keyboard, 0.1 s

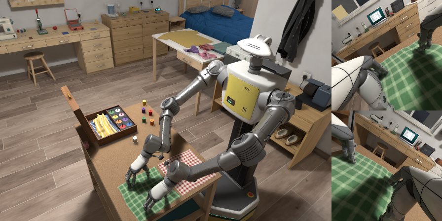R -120 1039 755, 4 99 -10, -81 -3 -59, 97, tips 9 -7 133, 24 104 137, 6 109 135, -11 106 131. L -29 1039 631, -8 99 7, 80 2 60, 99, tips 9 9 133, 24 -104 137, 7 -109 135, -11 -107 132. Base. Camera 1054, 1 59 81, 100 -2 0

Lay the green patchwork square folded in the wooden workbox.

R> x16 thumb 0 2 0 ring 0 -1 0 L> x17 ring 0 1 0
